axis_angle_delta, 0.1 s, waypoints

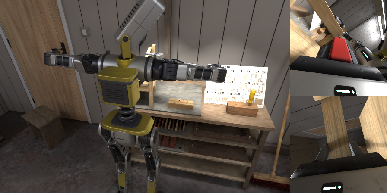R 410 1 1136, 44 90 -1, 0 -1 -100, 59. L 326 160 1140, 7 -100 1, -71 -4 71, 42. Base. Camera -797 -392 1620, 80 29 -53, 31 -95 -4

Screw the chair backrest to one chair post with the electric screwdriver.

right position: -0.1 0.1 0.1; rotation: 0.29 -0.69 -0.66 0.9; gripper: 4.9
left position: -0.2 3.3 0.1; rotation: -0.57 0.02 0.82 1.2; gripper: 3.2
base: 0.0 0.0 0.0
